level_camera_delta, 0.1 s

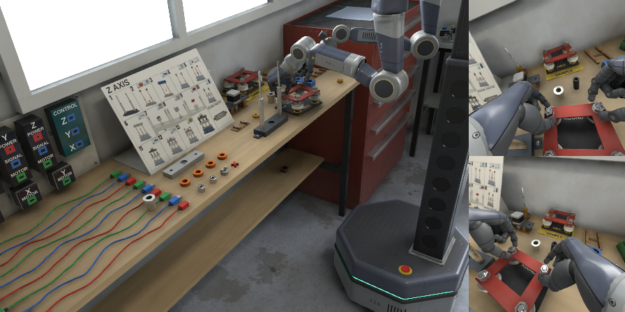R 205 618 1562, -30 85 -44, -82 0 57, 11, tips 15 28 125, 15 65 125, 7 44 74, -10 40 66, -21 39 59. L 131 618 1487, 15 95 28, 88 0 -47, 11, tips 15 -29 124, 15 -65 125, 7 -44 74, -9 -40 66, -21 -39 60. Base. Camera 698, -4 51 86, 100 8 0

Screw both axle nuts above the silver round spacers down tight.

R501500500500499500498t500502500i500500500m500501500r500500500l499500500 L500501499500499500499t500500500i500500500m500500500r500500499l500500500 B500500500
